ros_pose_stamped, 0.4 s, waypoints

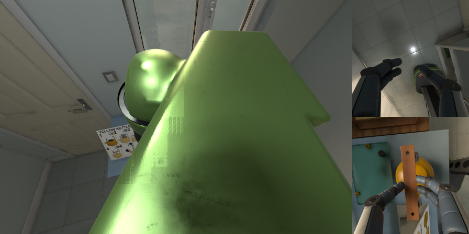R 63 -537 221, -25 -8 -97, -33 94 0, 21, tips 0 -19 145, 12 19 146, -12 19 146. L 623 266 208, 10 -2 -99, -18 -98 0, 36, tips 0 27 146, 12 -26 147, -12 -26 147. Base. Head -85 57. Camera 39 -71 1030, 5 -55 -83, -100 -9 0
right_pose: {position: {x: 0.0627, y: -0.5369, z: 0.2206}, orientation: {x: 0.166, y: -0.977, z: 0.020, w: 0.130}}
right_gripper: {position: 0.0210}
right_thumb: {thumb_x: 0.0000, thumb_y: -0.0191, thumb_z: 0.1451}
right_index: {index_x: 0.0115, index_y: 0.0192, index_z: 0.1465}
right_middle: {middle_x: -0.0115, middle_y: 0.0187, middle_z: 0.1463}
left_pose: {position: {x: 0.6232, y: 0.2656, z: 0.2083}, orientation: {x: 0.994, y: -0.092, z: 0.053, w: 0.005}}
left_gripper: {position: 0.0362}
left_thumb: {thumb_x: 0.0000, thumb_y: 0.0274, thumb_z: 0.1455}
left_index: {index_x: 0.0115, index_y: -0.0259, index_z: 0.1468}
left_middle: {middle_x: -0.0115, middle_y: -0.0259, middle_z: 0.1468}
base: {forward: 0.0000, left: 0.0000, turn_left: 0.000}
head: {pan: -1.483, tilt: 0.986}

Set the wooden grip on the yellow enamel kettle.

right_pose: {position: {x: 0.0573, y: -0.5217, z: 0.2162}, orientation: {x: 0.167, y: -0.977, z: 0.011, w: 0.134}}
right_gripper: {position: 0.0057}
right_thumb: {thumb_x: 0.0000, thumb_y: -0.0081, thumb_z: 0.1411}
right_index: {index_x: 0.0115, index_y: 0.0102, index_z: 0.1435}
right_middle: {middle_x: -0.0115, middle_y: 0.0088, middle_z: 0.1427}
left_pose: {position: {x: 0.6232, y: 0.2659, z: 0.2082}, orientation: {x: 0.994, y: -0.092, z: 0.053, w: 0.006}}
left_gripper: {position: 0.0356}
left_thumb: {thumb_x: 0.0000, thumb_y: 0.0275, thumb_z: 0.1453}
left_index: {index_x: 0.0115, index_y: -0.0257, index_z: 0.1461}
left_middle: {middle_x: -0.0115, middle_y: -0.0257, middle_z: 0.1461}
base: {forward: 0.0001, left: 0.0001, turn_left: 0.000}
